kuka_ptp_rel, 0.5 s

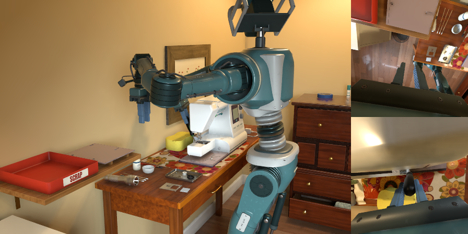R joints 91 34 -113 66 -79 89 23, 511 -295 951, -29 -16 -94, -13 98 -12, 25. L joints 81 77 -68 123 95 -102 46, 357 329 1098, 0 0 -100, -1 -100 0, 23. Torso joints 473. Base. Camera -393 1389 1382, 49 -85 -21, -87 -50 -2

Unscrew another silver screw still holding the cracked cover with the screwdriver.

R: PTP_REL {A1 -0.31, A2 0.65, A3 2.25, A4 0.40, A5 -1.15, A6 1.52, A7 -31.92}
R: GRIP(0.3)
L: PTP_REL {A1 -0.02, A2 0.14, A3 0.01, A4 0.06, A5 0.02, A6 0.06, A7 -0.07}
